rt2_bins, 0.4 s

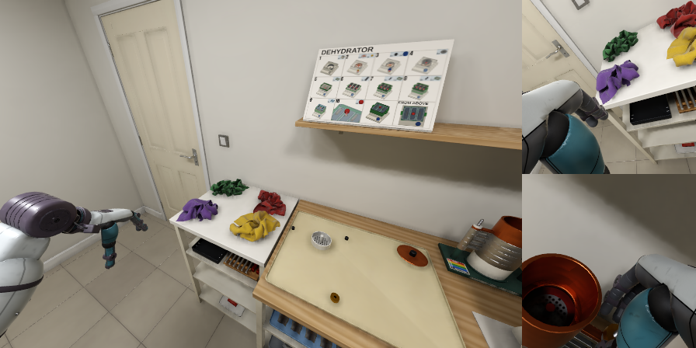R 771 -830 219, 3 -1 -100, 97 -26 3, 35, tips 20 28 154, 34 84 155, 9 84 155. L 417 551 212, 0 0 -100, -98 -18 0, 119, tips 21 14 152, 30 -130 154, 6 -130 154. Base. Camera 134 22 684, 86 22 -47, 25 -97 0

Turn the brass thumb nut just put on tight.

0 109 123 128 128 128 128 186 127 127 128 128 128 128 128 128 128 128 128 128 128 128 128 0 128 128 128 128 128 128 128 128 128 128 128 128
